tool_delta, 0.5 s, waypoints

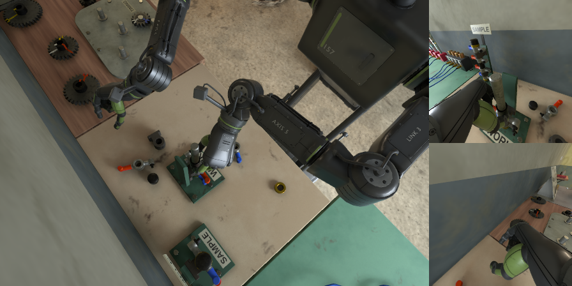R -257 679 336, -26 87 -43, -85 0 53, 27, tips 15 18 124, 15 76 126, 6 43 74, -10 40 66, -21 39 59. L -12 667 217, -49 87 0, 2 1 100, 14, tips 15 -27 124, 15 -67 125, 7 -45 62, -10 -43 56, -22 -42 51. Camera 796, 5 93 37, 100 -6 0

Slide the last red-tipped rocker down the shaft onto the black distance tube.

R501488507t500499501i499499500m500500499r500500500l500500500 L496500489500500500507t500504500i500496500m500501506r500501505l500502505
